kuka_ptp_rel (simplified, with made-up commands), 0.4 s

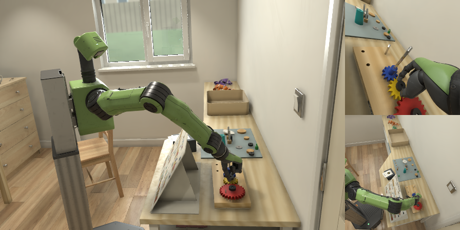R joints -50 119 87 8 115, 515 -480 68, 1 1 -100, 100 10 1, 6, tips 4 32 124, 26 62 125, 6 45 70, -10 42 62. Torso joints 620. Base. Camera -104 -1413 737, 35 88 -32, 92 -39 -6

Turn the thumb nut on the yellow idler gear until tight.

GRIP(0.0)
SET_thumb({thumb_x 3.5, thumb_y 0.9, thumb_z -1.9})
SET_index({index_x -3.5, index_y 0.4, index_z -0.1})
